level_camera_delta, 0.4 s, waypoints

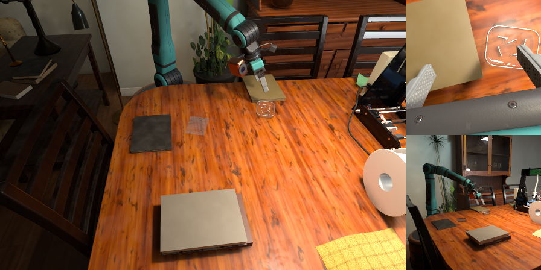R 256 587 933, 41 90 -10, 8 -15 -98, 110. Camera 680, 0 69 72, 100 0 0

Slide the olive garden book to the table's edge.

R539534571518497499500
